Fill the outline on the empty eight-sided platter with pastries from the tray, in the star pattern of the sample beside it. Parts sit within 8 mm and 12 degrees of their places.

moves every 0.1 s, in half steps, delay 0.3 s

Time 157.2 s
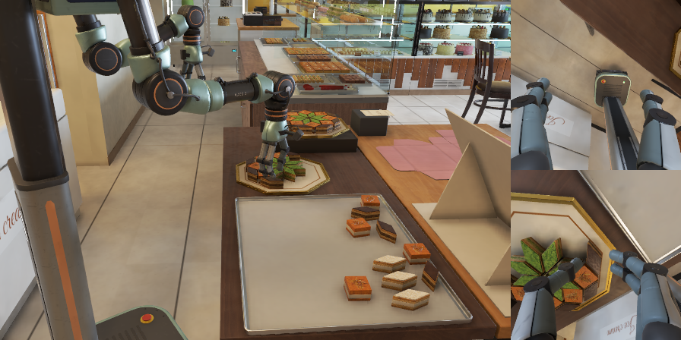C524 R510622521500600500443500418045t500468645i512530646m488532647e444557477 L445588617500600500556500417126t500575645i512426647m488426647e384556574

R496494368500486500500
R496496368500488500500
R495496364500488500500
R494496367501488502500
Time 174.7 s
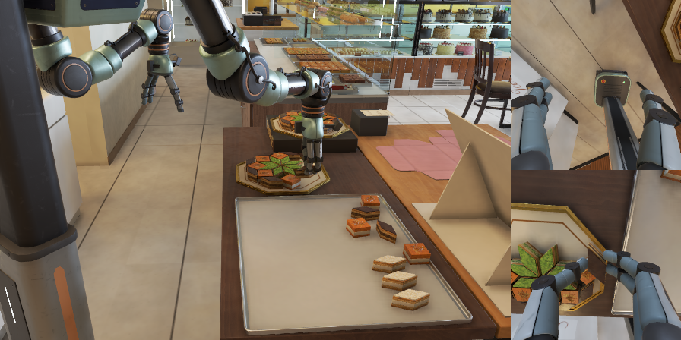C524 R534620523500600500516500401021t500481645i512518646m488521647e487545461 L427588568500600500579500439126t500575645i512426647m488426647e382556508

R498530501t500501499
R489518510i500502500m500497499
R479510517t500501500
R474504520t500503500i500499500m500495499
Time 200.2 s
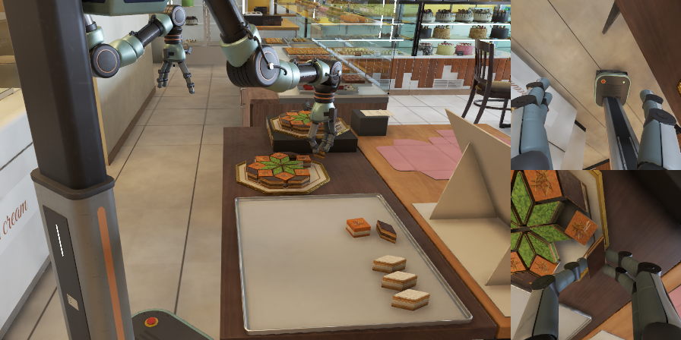C524 R548620559500600500575501567022t500480646i512521647m488517646e495548502 L428588624500600500579500439126t500575645i512426647m488426647e383556564

R500540500502488499500
R499542498
R496530497
R486518498
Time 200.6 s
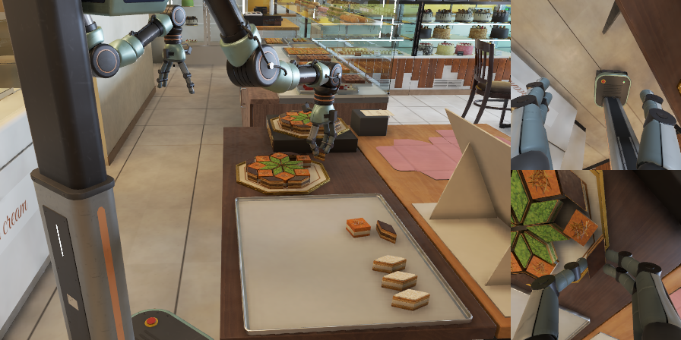C524 R548623559500600500573500569023t500480646i512521647m488518646e495548502 L428588624500600500579500439126t500575645i512426647m488426647e383556564

R472510498
R467506496
R470504495
R477500498
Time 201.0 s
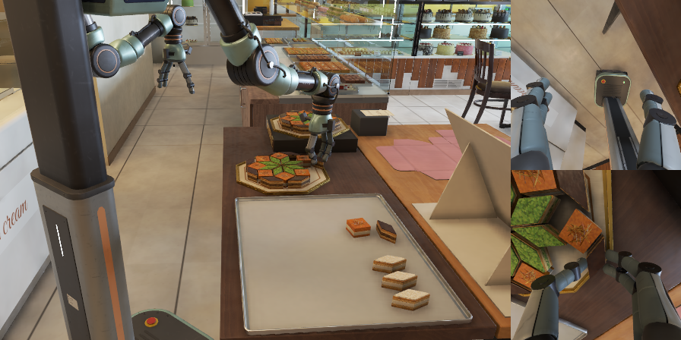C524 R546629560500600500571500571023t500480646i512521647m488518646e494548504 L428588624500600500579500439126t500575645i512426647m488426647e383556564

R483502497
R497502499
R506502499
hold
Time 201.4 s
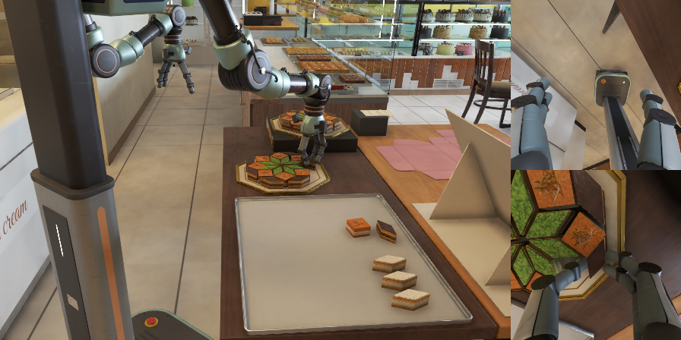C524 R540630559500600500571500570023t500480646i512521647m488518646e490550502 L428588624500600500579500439126t500575645i512426647m488426647e383556564

R504500498
hold
hold
R499502498
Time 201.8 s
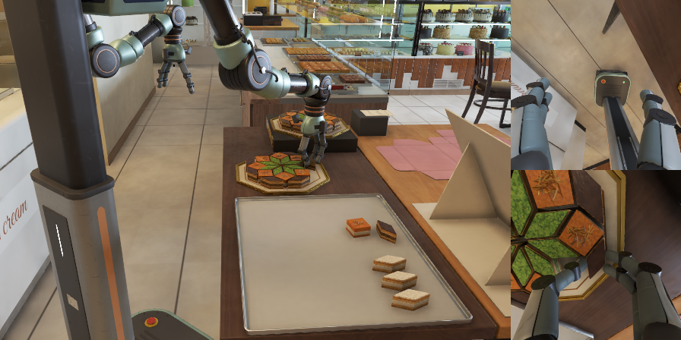C524 R541630559500600500571500570023t500480646i512521647m488518646e490550502 L428588624500600500579500439126t500575645i512426647m488426647e383556564

R499500498t500501500i500499500
R499490498t500499500i500501500m500501500
R498478496t500498500i500502500m500503500
R500464496t500496500i500504500m500504500
R501456488499504498500t500495500i500505500m500505500
R504466458498528501500t500488500i500511500m500512501
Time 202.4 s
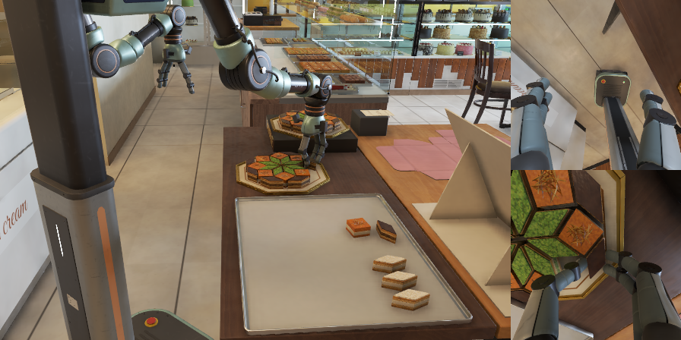C524 R541630559500600500571500571023t500479646i512521647m488518646e490550502 L428588624500600500579500439126t500575645i512426647m488426647e383556564

R510480426500554500500t500482500i500517500m500519501
R518488397500568500500t500485499i500513499m500516500
R519490386500570500500
R521490380500572500500i500503500
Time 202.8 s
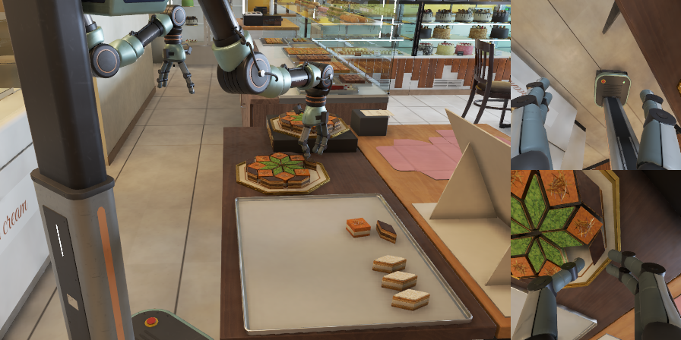C524 R542622556500600500576500565035t500473646i512527647m488524646e490552497 L428588624500600500579500439126t500575645i512426647m488426647e383556564

R520492383501572502500t500499500
R521494385501570502500
R520496383500570500500
R520498383500570500500
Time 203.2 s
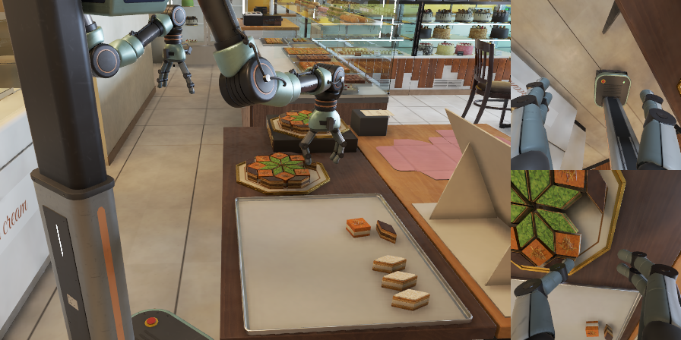C524 R546619532501600500598499519064t500459645i512540646m488540646e492552474 L428588624500600500579500439126t500575645i512426647m488426647e383556564

R520498383500570500500
R519498381500570500500
R519500381500572500500
R520502383501572502500
